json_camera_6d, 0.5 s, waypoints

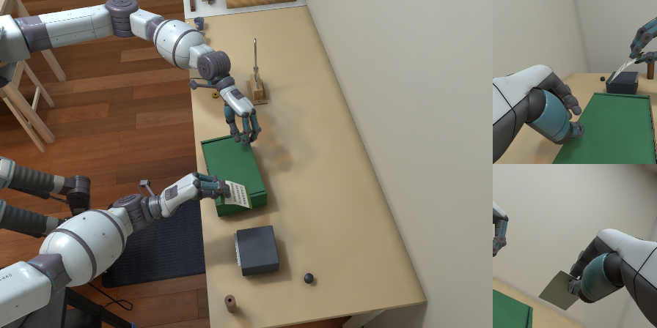R -67 77 1005, 87 13 48, 46 -57 -68, 0, tips 22 50 152, 29 67 154, 6 67 154. L -14 -84 1170, 7 88 47, -76 -26 60, 14, tips 22 -40 153, 30 -74 155, 5 -75 155. Base. Camera 1079, -3 -55 -84
{"right": {"position": [-0.067, 0.077, 1.005], "rotation": [-0.189, -0.811, 0.554, 0.460, -0.572, -0.679], "gripper": 0.000, "thumb": [0.022, 0.050, 0.152], "index": [0.029, 0.067, 0.154], "middle": [0.006, 0.067, 0.154]}, "left": {"position": [-0.014, -0.084, 1.170], "rotation": [-0.649, 0.398, -0.648, -0.757, -0.259, 0.600], "gripper": 0.014, "thumb": [0.022, -0.040, 0.153], "index": [0.030, -0.074, 0.155], "middle": [0.005, -0.075, 0.155]}, "base": [0.000, 0.000, 0.000]}

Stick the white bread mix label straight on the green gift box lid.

{"right": {"position": [-0.058, -0.021, 1.070], "rotation": [-0.227, -0.803, 0.550, 0.456, -0.587, -0.669], "gripper": 0.000, "thumb": [0.023, 0.056, 0.150], "index": [0.030, 0.063, 0.152], "middle": [0.006, 0.065, 0.153]}, "left": {"position": [-0.013, -0.096, 1.172], "rotation": [-0.799, 0.352, -0.488, -0.599, -0.393, 0.697], "gripper": 0.012, "thumb": [0.022, -0.042, 0.153], "index": [0.030, -0.074, 0.155], "middle": [0.005, -0.075, 0.155]}, "base": [0.000, 0.000, 0.000]}
